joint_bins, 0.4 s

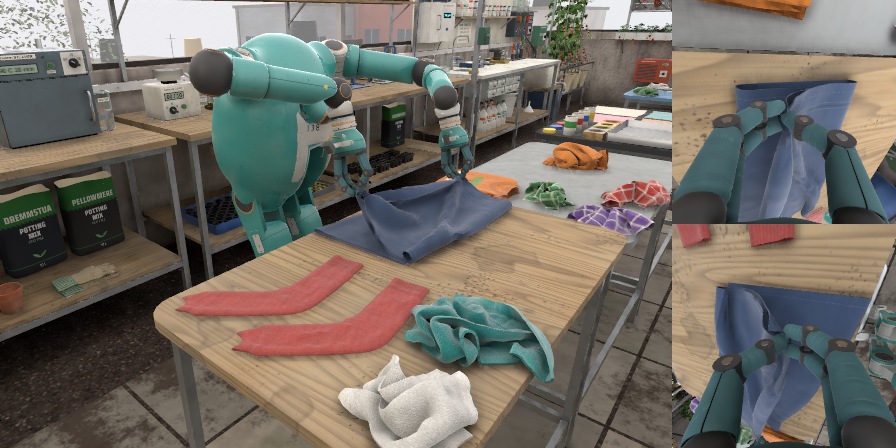R joints 81 76 -77 127 71 -76 -106, 425 -246 930, 29 -6 -96, -96 0 -29, 0, tips 0 -5 142, 12 8 145, -12 6 144. L joints 77 51 -71 96 -113 73 54, 545 151 878, 30 -4 -95, 94 -15 31, 0, tips 0 6 142, 12 -7 145, -12 -7 145. Torso joints 482. Base. Camera 1000 -1202 1317, -51 76 -39, 83 55 -1

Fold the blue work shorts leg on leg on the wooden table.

109 127 114 159 69 127 150 0 128 129 128 128 127 127 128 127 128 116 137 124 155 95 116 148 0 128 128 128 128 128 128 128 128 128 128 128 128 128
